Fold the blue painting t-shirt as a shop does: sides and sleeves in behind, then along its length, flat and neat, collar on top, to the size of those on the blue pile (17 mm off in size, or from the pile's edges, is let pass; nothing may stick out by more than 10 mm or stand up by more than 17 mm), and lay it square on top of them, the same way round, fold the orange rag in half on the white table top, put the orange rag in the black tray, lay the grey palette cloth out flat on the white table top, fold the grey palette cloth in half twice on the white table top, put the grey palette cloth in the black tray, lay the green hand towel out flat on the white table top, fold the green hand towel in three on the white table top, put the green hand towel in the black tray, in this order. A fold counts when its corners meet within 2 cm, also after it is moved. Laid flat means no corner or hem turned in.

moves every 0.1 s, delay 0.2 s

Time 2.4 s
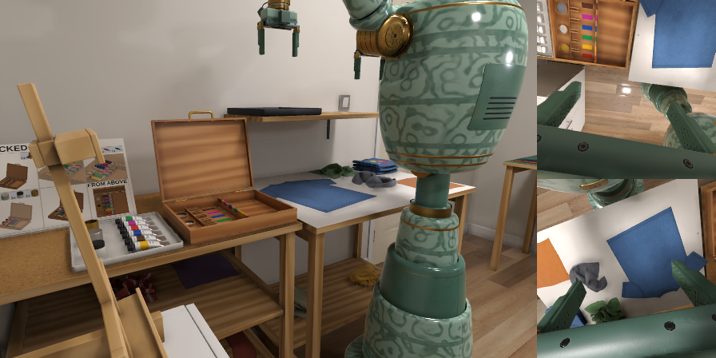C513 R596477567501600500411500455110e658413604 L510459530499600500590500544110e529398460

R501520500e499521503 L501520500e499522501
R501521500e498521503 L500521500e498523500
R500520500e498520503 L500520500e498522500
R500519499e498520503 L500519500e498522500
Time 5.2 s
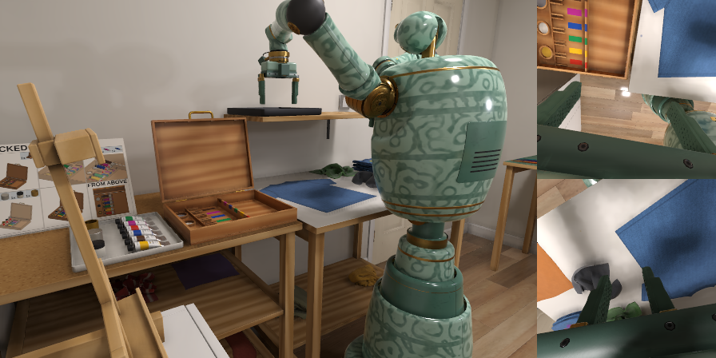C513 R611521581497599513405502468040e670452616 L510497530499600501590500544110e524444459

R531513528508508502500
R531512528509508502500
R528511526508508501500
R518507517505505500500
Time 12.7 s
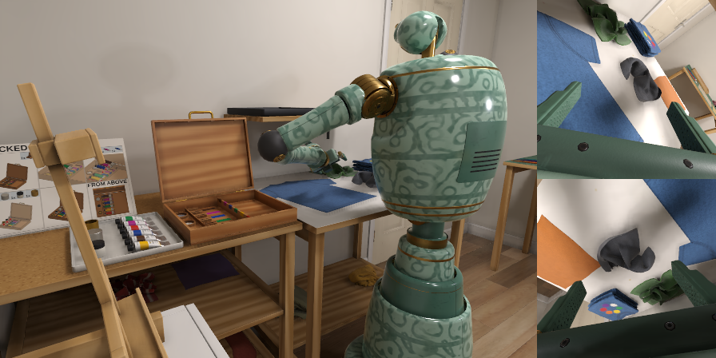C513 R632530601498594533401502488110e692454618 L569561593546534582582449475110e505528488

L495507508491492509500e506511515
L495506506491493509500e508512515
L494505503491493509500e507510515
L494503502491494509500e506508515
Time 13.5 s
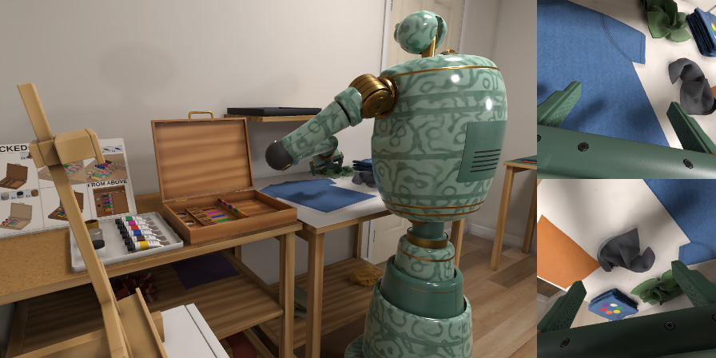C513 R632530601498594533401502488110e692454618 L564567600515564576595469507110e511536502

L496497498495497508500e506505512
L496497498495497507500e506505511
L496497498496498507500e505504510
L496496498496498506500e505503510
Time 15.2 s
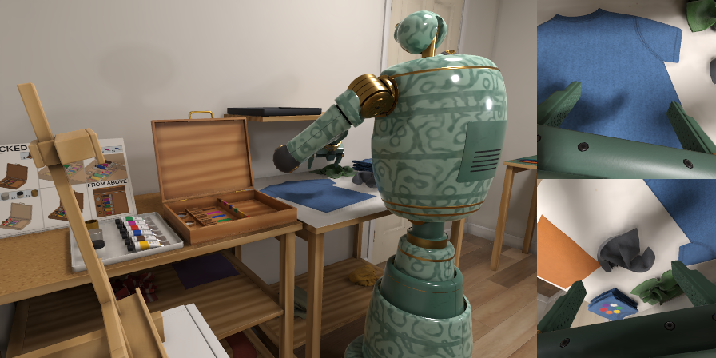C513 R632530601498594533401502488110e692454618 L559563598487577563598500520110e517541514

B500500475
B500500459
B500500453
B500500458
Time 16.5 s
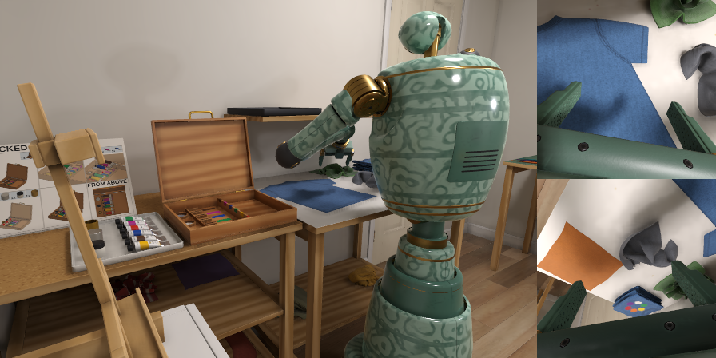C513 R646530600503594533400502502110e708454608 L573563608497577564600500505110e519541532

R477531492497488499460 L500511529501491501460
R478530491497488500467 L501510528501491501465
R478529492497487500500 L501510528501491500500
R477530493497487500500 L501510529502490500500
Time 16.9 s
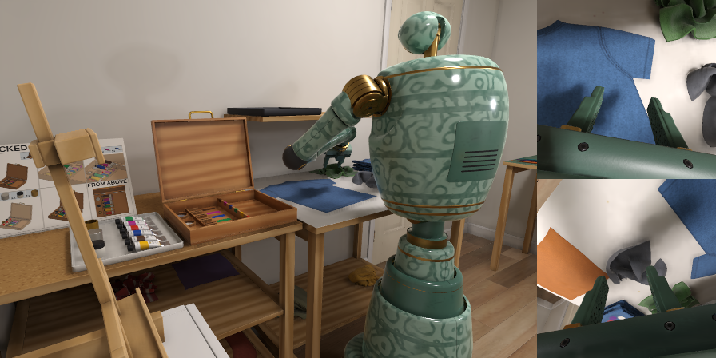C513 R637542598500596529401504487034e696460614 L573567620488576564598500517042e526544539

R477531492497488500500 L500510529502490500500e519500519
R478530492496488499500 L500510528501491501500
R478530492496488499500 L500509528501491501500
R478531492497487500500 L501510528501491500500
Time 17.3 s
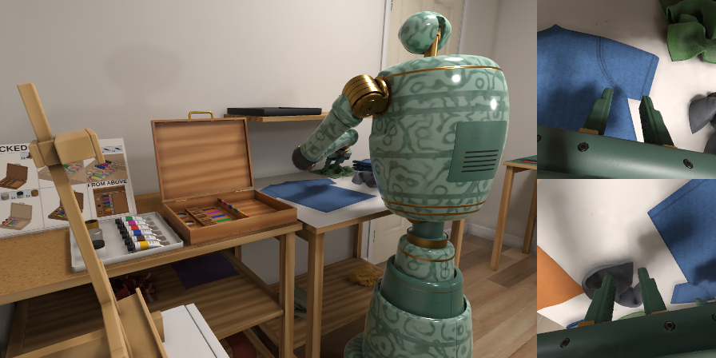C513 R627555594495597524405503469030e684469617 L573572632479575562595500531035e535545547

R478530492497487500500 L501510529502491500500
R478529492497488500500 L501510528502491501500
R478530492497488500500 L500510528502491501500
R479530492497488500500 L500510528501491500500e525487521
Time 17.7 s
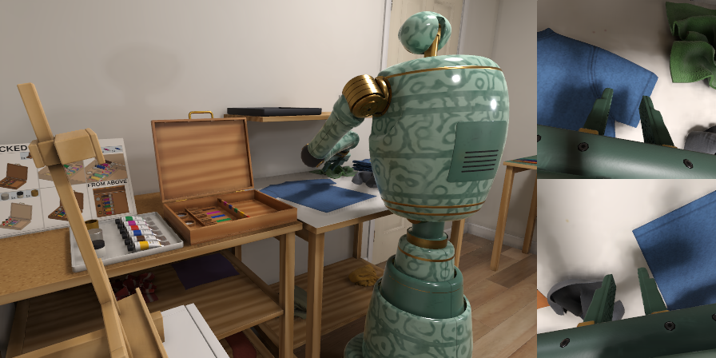C513 R618569591493598518413502451030e673479618 L573577644471575560590500544035e545544555

R480528493497489499500 L501509527501491500500e525485521
R487517495498493500500 L501505516
L500501505501498500500
hold
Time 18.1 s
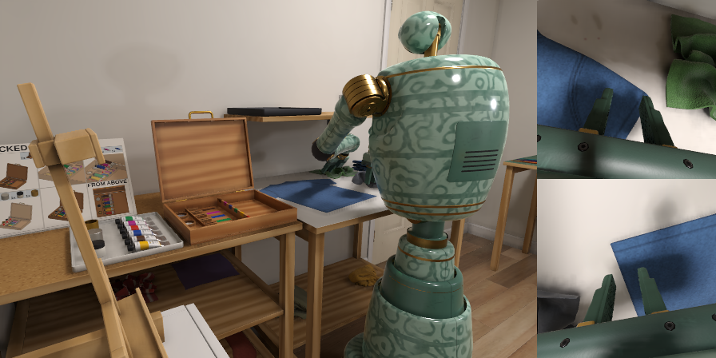C513 R609581588492599512422501437030e664489616 L573581656462573556583501555035e556539564

hold
L500500500
hold
R501503500 L500503501
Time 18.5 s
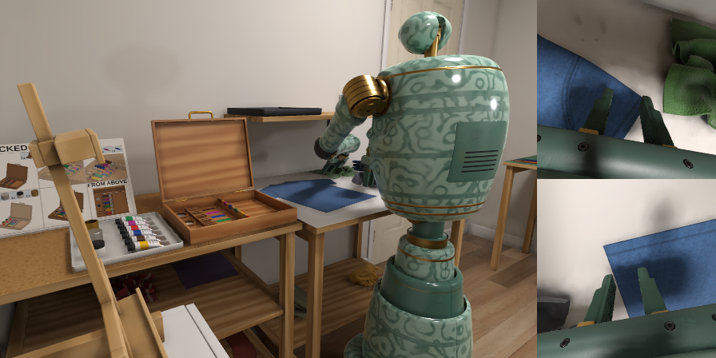C513 R607583587491599511424500435030e663490616 L573582658461573556582500557035e557539565

R501509500 L500508502
R501515500 L500512503
R501516500 L500514503
R501515499 L500514503
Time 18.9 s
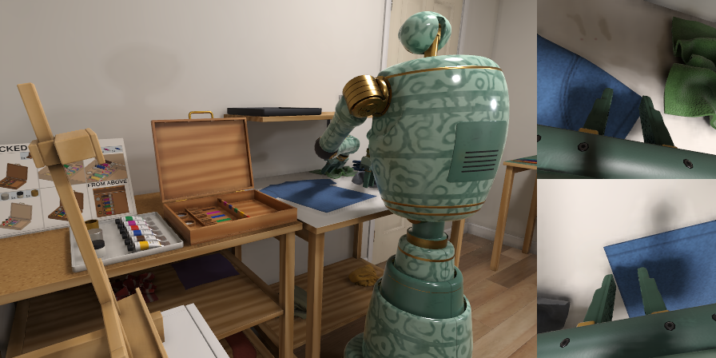C513 R608585587491599511424500435030e663491616 L573583658461573556582500557035e558539565

R501515499 L500513503
R501511499 L500510502
R501505500
hold
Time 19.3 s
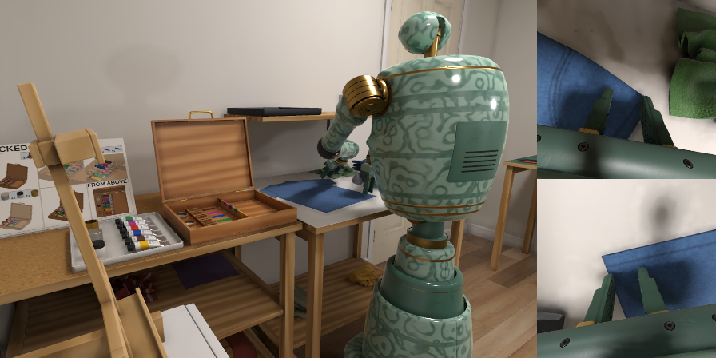C513 R608592587491599511424500435030e662497616 L573590660461573556582500557035e561539566

hold
L500500500
hold
hold
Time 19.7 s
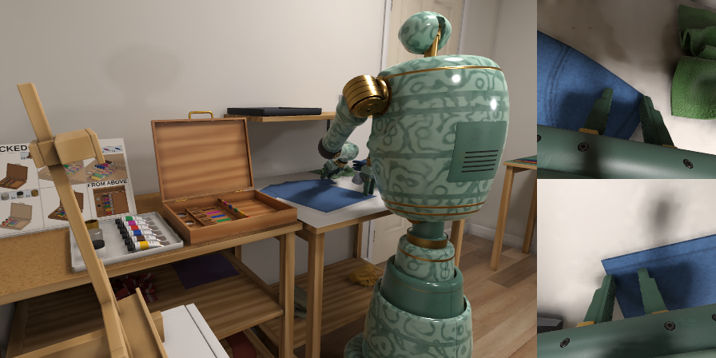C513 R608593587491599511424500435030e662498616 L573591660461573556582500557035e561539566

R500501499 L500501499
R499503498 L500502499
hold
hold
L500500500
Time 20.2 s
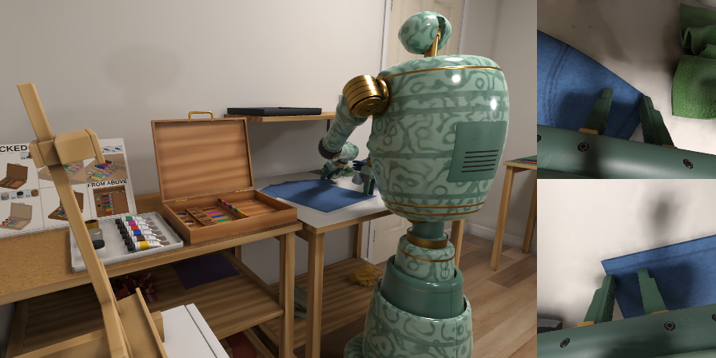C513 R608594587491599511424500435029e662498615 L573592660461573556582500557035e561539566

hold
hold
L500501500
L500503500
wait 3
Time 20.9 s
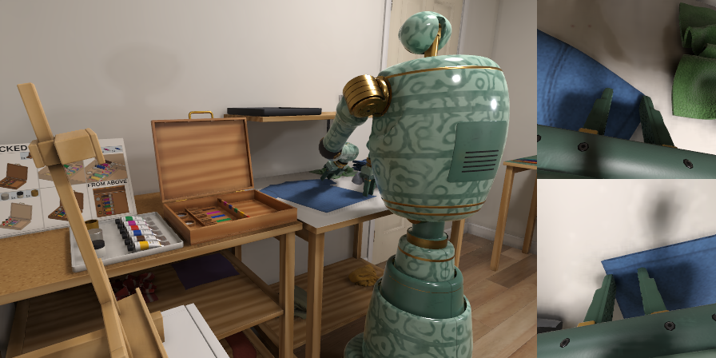C513 R608594587491599511424500435029e662498615 L573592660461573556582500557035e562539566

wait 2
R499501498500500500497 L499502499499500500497
R498501498 L497502498
R497501498500500499497 L496503497
R497501497 L495502496500500500497
R497501497500500500497 L494502496
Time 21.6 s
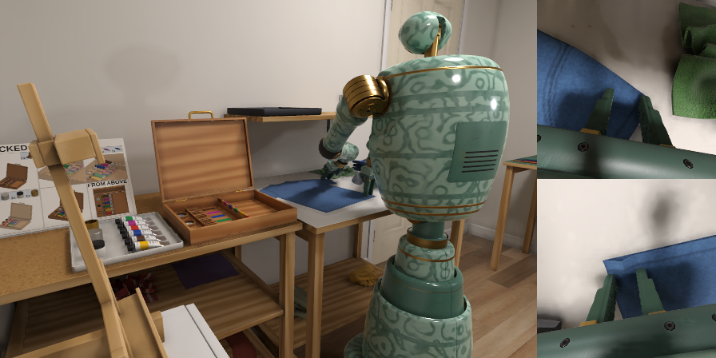C513 R608594587491599511424500435026e661498615 L573592660461573556582500557032e561539566

R497501497 L495502497499500500497
R497501497500500500497 L495502497
R497501497 L495502497499499500497
R497501497500500500497 L494502496
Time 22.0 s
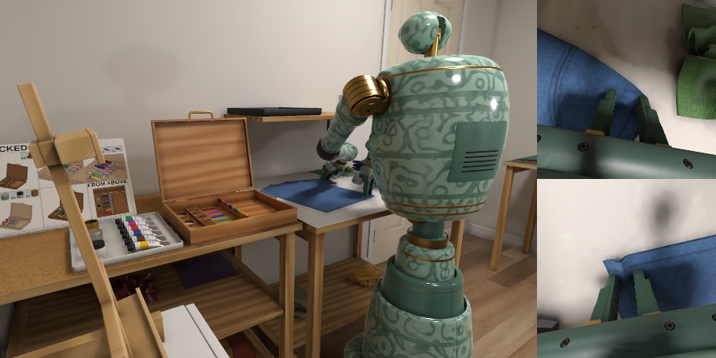C513 R607594586491599511424500435020e660498615 L571592659461573557583500556027e559540565

R497501497 L495502497500500500497
R498501498500499500497
L498502498499500500497
R499501499499500500497
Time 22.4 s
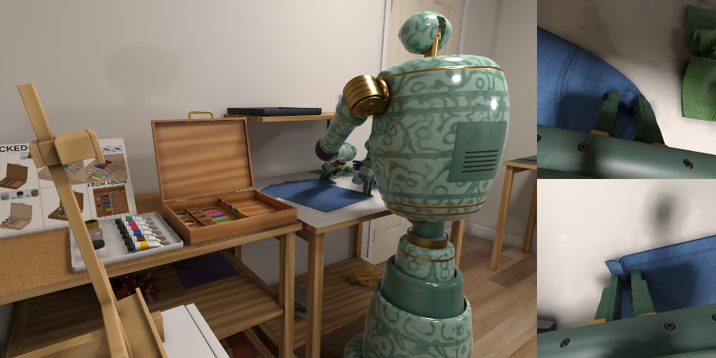C513 R606594585491599511424501436013e659498614 L570592658461573557582500557021e558540564

L499502499499500500497
R500501499500500501497
L499502499500500500497
R500501500500500500500
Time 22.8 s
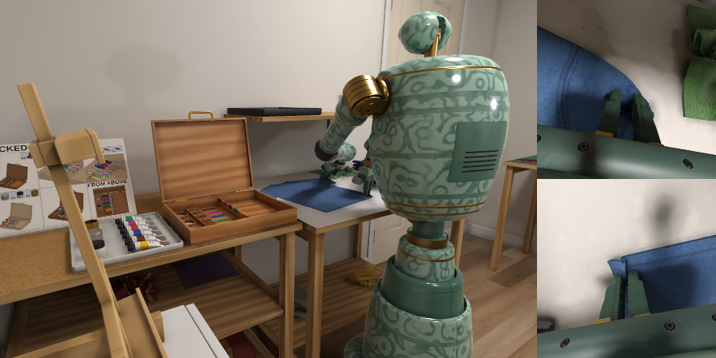C513 R605594585492599510424500435006e659498614 L570592658462573556582500557016e557540564

L499502499500500500497
hold
R500501499500500500507 L499502500499499500497
hold
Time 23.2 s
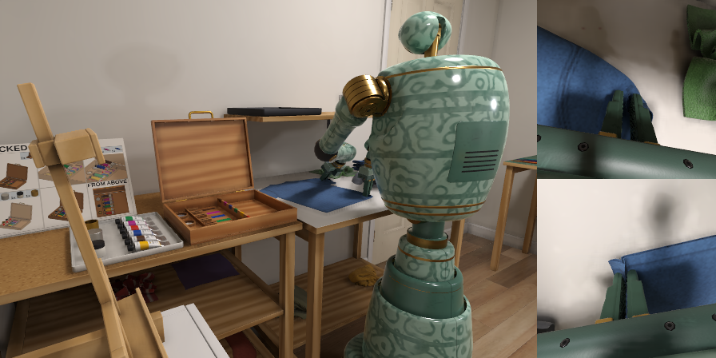C513 R605594585491599510424500435005e659498614 L569592658462573557582499557011e557541563

L499502499499500500497
hold
hold
hold
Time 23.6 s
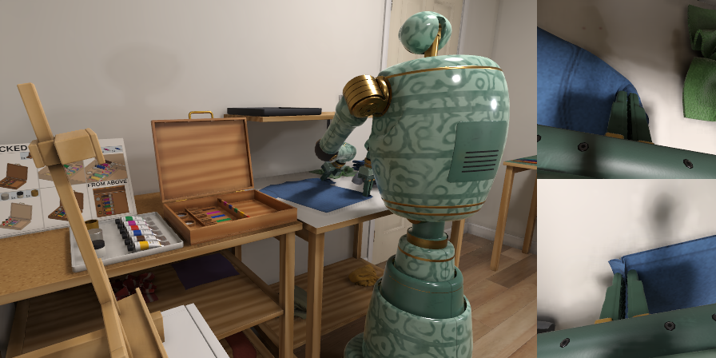C513 R605594585491599511424500435005e659498614 L569592658461573556582500557002e557540564

R500501500500500500490
L500502500500500500490
hold
hold
hold
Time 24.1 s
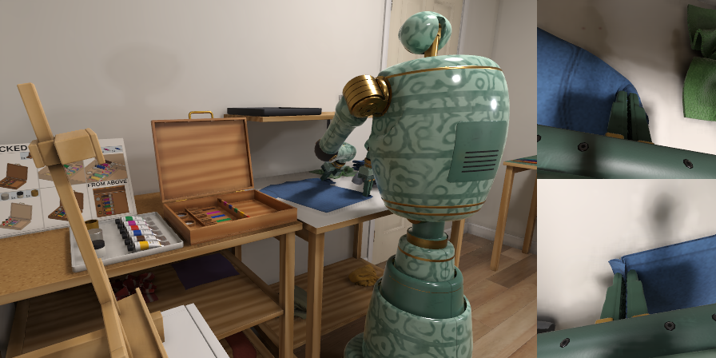C513 R605594585491599511424500435004e659498614 L569592658461573556582500557002e557540564

R499497499 L497496497500499500500
R498494498 L495490495
R498492498 L494486495500498500500e491498499
R498491497 L495484495
R498492498 L495485495500498500500
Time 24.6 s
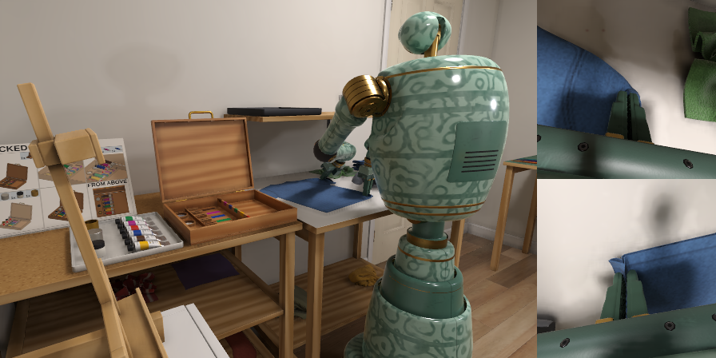C513 R605593585491599510424500435004e659498614 L568590657461573556582500557002e556541563

R498493498 L496486495
R499495499 L497491496
hold
hold
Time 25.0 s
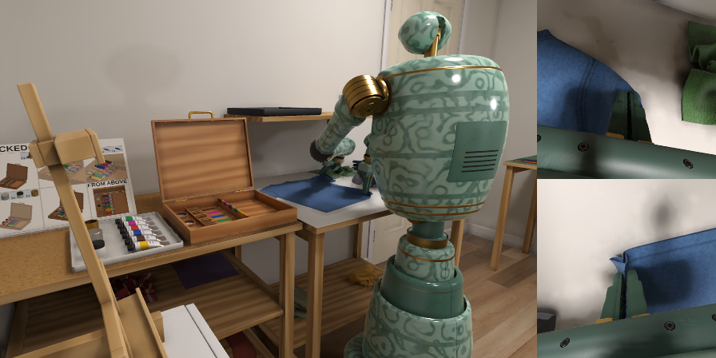C513 R604589584491599510424500435004e658495614 L566584655460573555581499559002e552541562

hold
hold
hold
L501499500
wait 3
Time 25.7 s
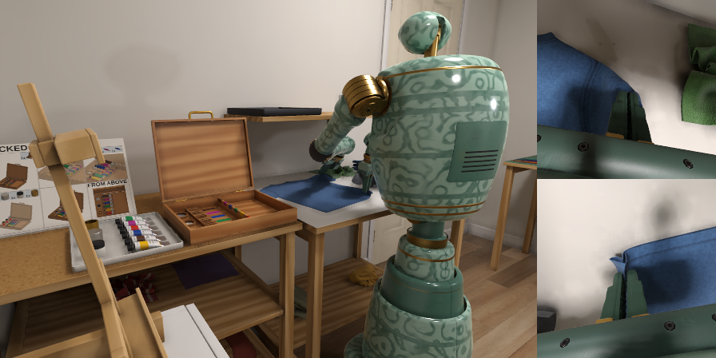C513 R604589584491599511424500435004e658495614 L566583654460573555580500559002e552541562

R499498498 L497493497500499500500
R498496497501499500500 L494486494500498500500
R497496497 L492483493500497499500
R496496497501499500500 L492484493501497499500
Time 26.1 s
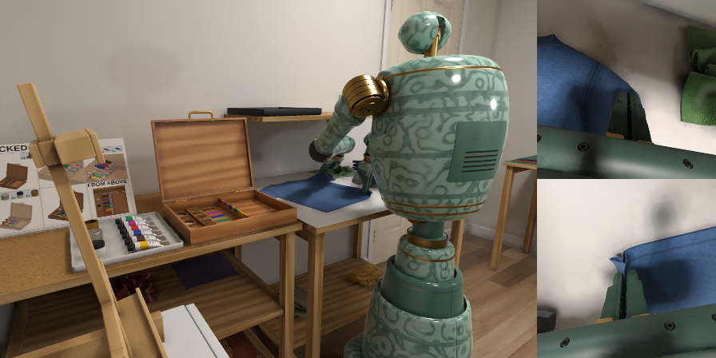C513 R604588583491599511424500435004e658495614 L565581654459573555580500560002e552541561

R496496497501499499500 L491487492501498499500
R497496497 L490491491502499498500
R497496497501500499500 L489492490502499498500e484501491
R497496497501500499500 L489492490502499498500
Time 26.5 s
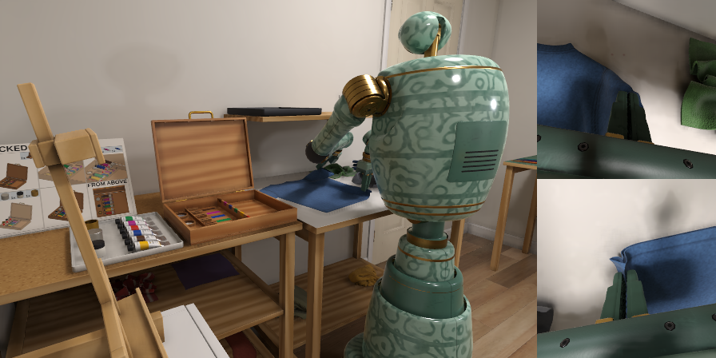C513 R602587582491599512425501434004e656494613 L562575651459573554578497562002e548542559

R496497497501500499500 L488492490502499497500
R496497496501500499500 L488494490502499497500
R496497496502499499500 L488494489502499498500
R496497496 L488494489502499498500
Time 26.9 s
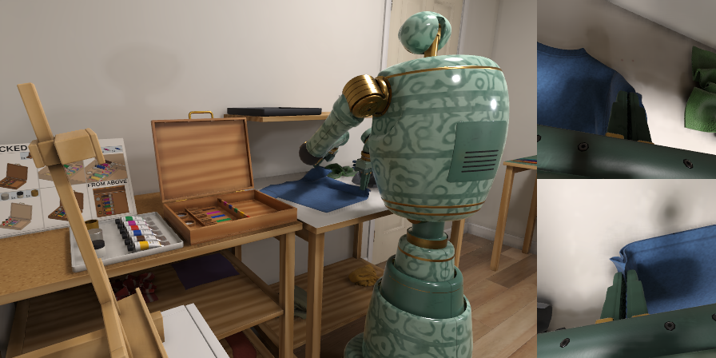C513 R601585581493599513425503434004e653493612 L557572646461573557577492563002e542542555

R497498496501500499500 L487495489502499498500
R496498496501500499500 L486497489501499497500
R496498496501500499500 L486498489502499497500
R496498496501500499500 L487498488
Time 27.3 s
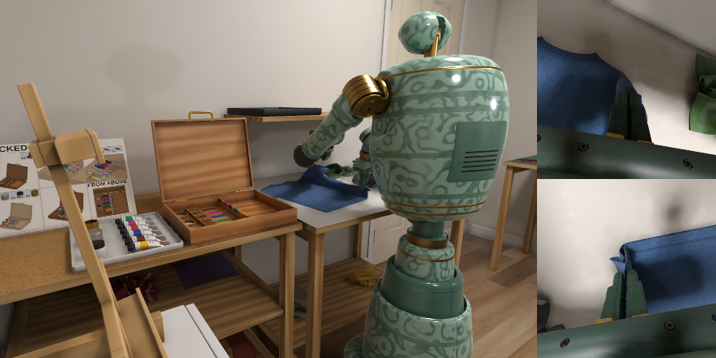C513 R599585580494599515425506434004e650492611 L551570642463572558576488564002e536544549

R496499496501500499500 L487499488502500498500
R496499497502499499500 L486499488502500497500e483497485
R495499496 L486500488502500497500
R495499496501500499500 L487501488502500498500
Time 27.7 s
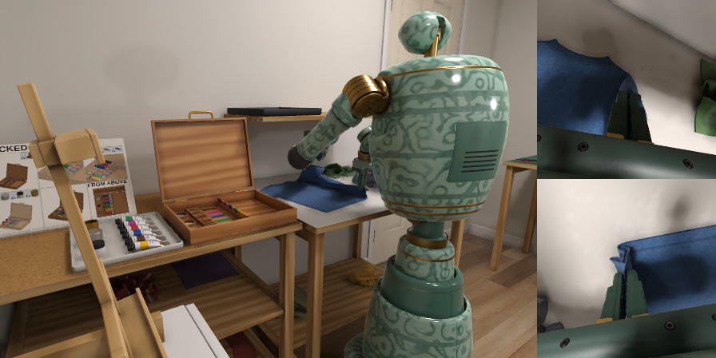C513 R597584578495598517426508434004e647491609 L545569637465572560575483564002e530544543

R496500496501500499500 L488502489502500498500
R497501496501499499500 L488503489502500497500
R497501497501499499500 L487503489502500497500
R496501497502500499500 L487504489502500498500
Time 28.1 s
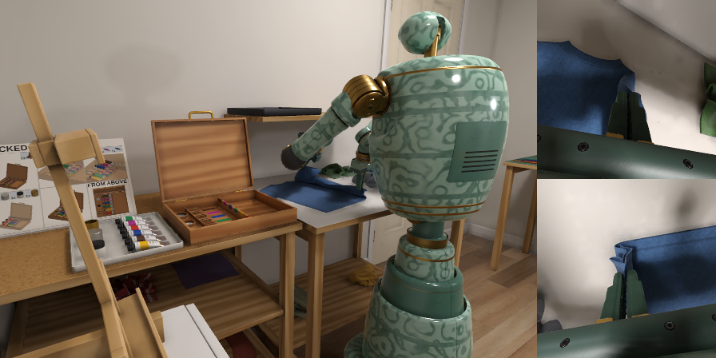C513 R595584577497598518426510433004e644491607 L540570632468571562575479563002e524543536

R496501496502500499500 L488505490502500498500
R497501496501500499500e495504496 L489506490502500497500
R497501497501500499500e498507498 L489506491502500497500
R497502497501500499500e498507498 L490506491502500498500
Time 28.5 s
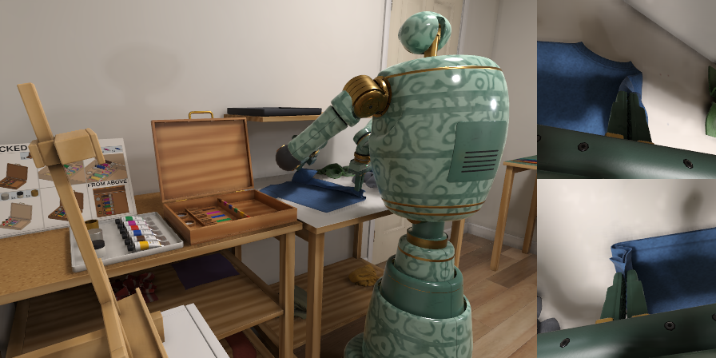C513 R594585575498598521427513433004e641492605 L534572627470571564574474562002e519542529

Re497505498 L494503494
L498501498
hold
hold
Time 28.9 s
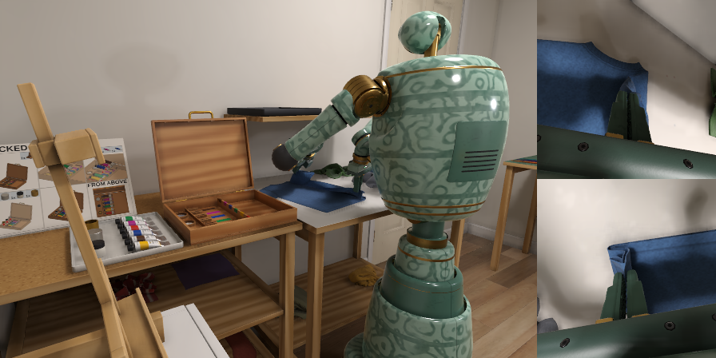C513 R593585574499598521427514433004e640494604 L531574624472570566573471562002e516541523

hold
hold
hold
R499501499501499499500 L497503497501499499500
R498502498 L493507493502499498500
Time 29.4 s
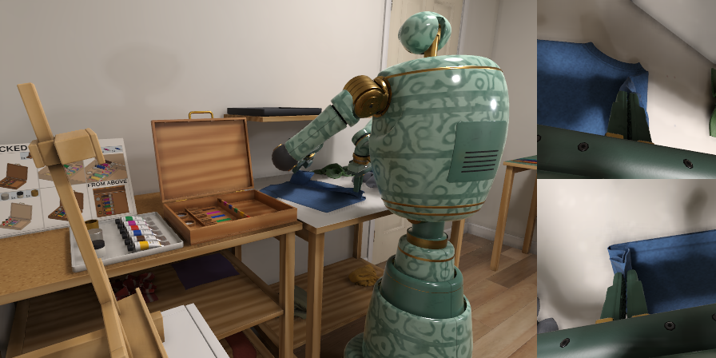C513 R593585574499598521427514433004e640494604 L531574625472570566573471562002e516541523

R497502497501500499500 L492509492502500497500
R498502497501500499500e497507497 L492509493502501497500
R498503498501500499500e499510498 L493509494502500498500
R499503499502500499500e499509498 L494510494502500498500
